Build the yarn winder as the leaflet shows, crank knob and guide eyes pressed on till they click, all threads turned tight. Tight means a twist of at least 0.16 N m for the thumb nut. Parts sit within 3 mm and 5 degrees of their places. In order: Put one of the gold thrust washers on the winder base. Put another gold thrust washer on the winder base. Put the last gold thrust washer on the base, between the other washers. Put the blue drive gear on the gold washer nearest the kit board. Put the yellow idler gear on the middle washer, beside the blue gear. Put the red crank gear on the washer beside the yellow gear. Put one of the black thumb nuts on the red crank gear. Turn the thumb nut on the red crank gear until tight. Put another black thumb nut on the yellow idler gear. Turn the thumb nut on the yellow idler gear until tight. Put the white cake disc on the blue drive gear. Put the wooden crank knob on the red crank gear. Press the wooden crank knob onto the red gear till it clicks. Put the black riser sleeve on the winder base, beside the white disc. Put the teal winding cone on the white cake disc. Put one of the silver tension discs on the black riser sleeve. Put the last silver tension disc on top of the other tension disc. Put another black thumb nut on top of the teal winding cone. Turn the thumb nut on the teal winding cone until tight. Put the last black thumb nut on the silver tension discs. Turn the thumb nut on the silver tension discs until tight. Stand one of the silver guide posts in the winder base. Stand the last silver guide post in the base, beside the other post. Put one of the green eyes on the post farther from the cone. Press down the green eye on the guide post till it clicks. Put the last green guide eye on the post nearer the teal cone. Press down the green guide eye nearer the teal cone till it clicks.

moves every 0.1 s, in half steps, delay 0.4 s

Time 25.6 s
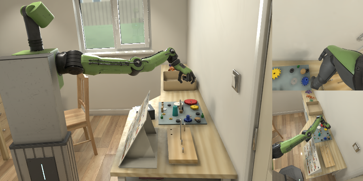C518 R575616615509599508578498437036t516511616i516580613m506543575r490540566e493574580

R458582509508522491500t500502499i500496499m500500501
R458580506508522491500t501510497i502490497m500500499r500500498
R456578503508520491500t500498500i499502501m500500501r501500500
R456578500508520491500i499505502m500500501
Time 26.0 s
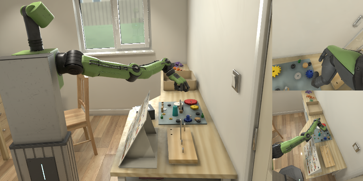C518 R568633618517598510566496425022t516521607i517571607m506543573r490540566e489584581

R456578497509518492500t500493502r500500502
R457576494509516492500
R460572492508512494500
R466566489506508495500
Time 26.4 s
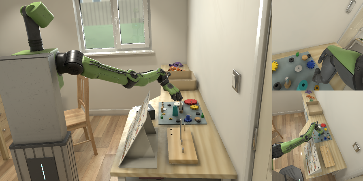C518 R560649619525596512553497415009t517530605i518563605m506544573r490540564e484594581

R474556487505504496500
R480548488503500497500
R487540487502496499500
R491532489500494500500
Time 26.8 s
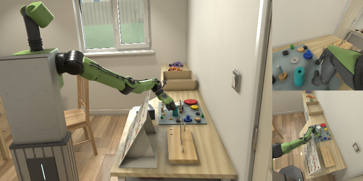C518 R551665618532594514543499410019t517523607i517571608m506544574r490540566e479602579

R496518493
hold
hold
hold
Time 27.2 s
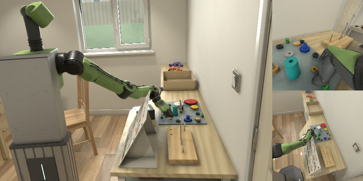C518 R547675616534593516542500409019t517523607i517571608m506544574r490540566e477608576

hold
hold
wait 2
R507502505500488500500
R513504510500478500500
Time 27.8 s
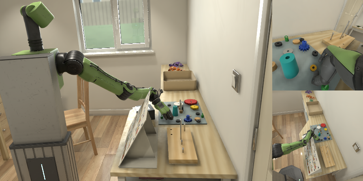C518 R547678615534593517544500410019t517523607i517571608m506544574r490540566e476609575

R514506511500474500500
R512506511500478500500
R508508506500484500500
R503510503500490500500
R500510500500492500500
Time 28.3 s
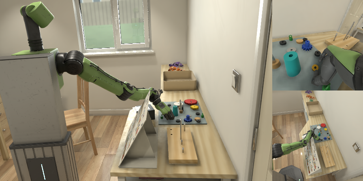C518 R548678616532593519552500415019t517523607i517571608m506544574r490540566e477609574

R499510498500494500500
hold
hold
hold
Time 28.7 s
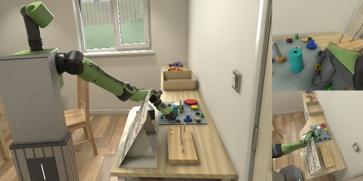C518 R550680618530593523561500421019t517523607i517571608m506544574r490540566e477609573

Rt500505500i500495500
Ri501495500
Ri501495500
Ri501495500
Rt500502500i500495500
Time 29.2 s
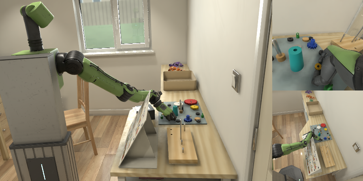C518 R549681618529593523562500422018t517523607i517570608m506544574r490540566e477610572

Rt500502500i500495500
Rt500503500i500495500
Rt500500499i500498499
Rt500503498i501496497m500500498r500500498
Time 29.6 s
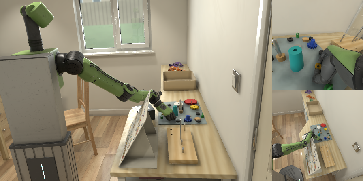C518 R549681618529593523562500422011t517528607i518563608m506544574r490540566e477610572

Rm500500497r500500497
R500498500t500506498i501494497m500500497
R500494500500504500500t500505498m500500497r500500497
R500490500500506500500t500504499i501494498m500500497r500500497
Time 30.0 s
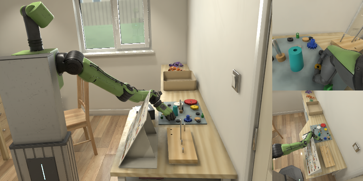C518 R549681618529593523562500422009t517528607i518561608m506543574r490540566e477610572

R498486501500508500500t500504498m500500497
R498482501500510500500m500500497r500500497
R500476500500514500500m500500497
R500480500500512500500
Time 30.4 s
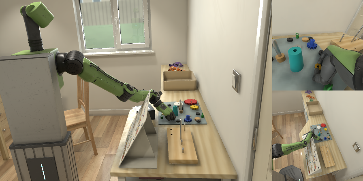C518 R550680618530593523561500421008t518529607i518562608m506544570r490540562e477610572

Rm500500497r500501498
hold
hold
R501476517500490497500m500501499r500501499
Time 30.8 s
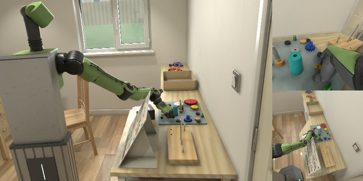C518 R550676618531593520555500416008t518530607i518562609m506544566r490540559e477608574

R500452538499478493500
R499432550500470490500
R498428551501466489500
R499426550501464486500
